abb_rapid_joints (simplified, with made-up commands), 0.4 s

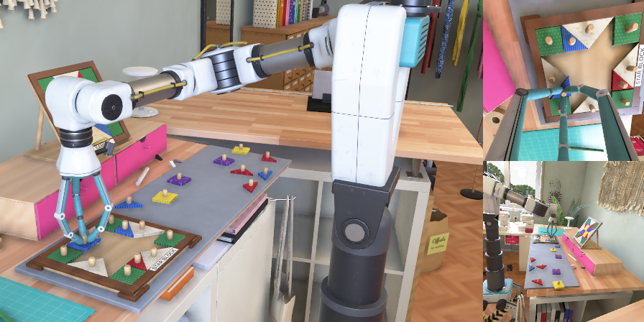R joints 73 9 -89 91 72 -89 -60, 549 88 44, 0 0 -100, -80 61 0, 7, tips 0 -9 198, 8 5 198, -10 6 198. Torso joints 501. Base. Camera -98 801 572, 37 -86 -36, -91 -41 4
MoveAbsJ [72.6,9.1,-89.2,91.3,71.9,-89.2,-60.4], v10, fine, tool0;
g_MoveTo 6.6;
Set_thumb [0.0,-8.8,198.0];
Set_index [7.6,5.1,198.1];
Set_middle [-9.6,5.8,198.2];
Set_torso [500.8];
Set_base [0.0,0.0,0.0];

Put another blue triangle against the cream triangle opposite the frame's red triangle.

MoveAbsJ [72.2,8.4,-89.5,89.3,71.5,-88.4,-61.6], v30, fine, tool0;
g_MoveTo 6.0;
Set_thumb [0.0,4.3,193.0];
Set_index [-11.3,-5.0,189.1];
Set_middle [10.2,-4.4,189.2];
Set_base [-0.2,-0.2,0.0];
